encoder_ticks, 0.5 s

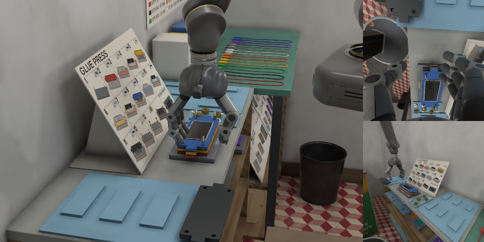R joints -21 27 17 129 -26 30 27, 388 243 102, 0 0 -100, 95 30 0, 79, tips 0 -51 176, 30 51 178, 0 52 178, -30 51 178. Torso joints 853. Base. Camera -162 1225 616, 49 -78 -39, -85 -52 -1
1811,2358,2245,3514,1756,2392,2357,79,0,-51,176,30,51,178,0,52,178,-30,51,178,853,0,0,2048

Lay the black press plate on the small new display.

1590,2395,2231,3456,1751,2417,2556,83,0,-54,176,30,52,178,0,52,177,-30,52,178,853,0,0,2048
